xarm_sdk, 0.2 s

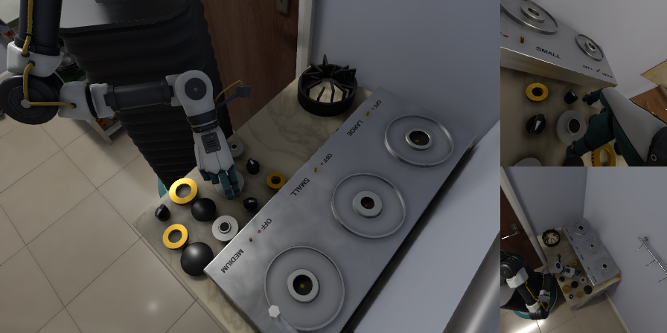R 198 -432 63, 1 -2 -100, 25 -97 2, 94, tips 15 -7 124, 24 102 126, 6 101 126, -10 40 66, -22 39 60. Base. Camera 299 -801 683, -6 53 -84, 99 -3 -9
arm.set_servo_cartesian([197.9, -431.9, 62.7, 178.6, 0.0, 14.6])
arm.set_gripper_position(829)
arm.move_thumb(15.1, -7.1, 124.3)
arm.move_index(23.7, 101.6, 125.7)
arm.move_middle(6.4, 101.5, 125.5)
arm.move_ring(-9.9, 40.2, 66.4)
arm.move_little(-21.6, 39.1, 59.9)
base.move(0.0, 0.0, 0.0)

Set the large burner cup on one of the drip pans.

arm.set_servo_cartesian([194.2, -428.2, 58.4, 179.0, -0.1, 15.1])
arm.set_gripper_position(830)
arm.move_thumb(15.0, -7.4, 124.2)
arm.move_index(23.6, 101.5, 125.8)
arm.move_middle(6.5, 101.9, 125.6)
arm.move_ring(-9.9, 40.2, 66.5)
arm.move_little(-21.4, 39.1, 60.0)
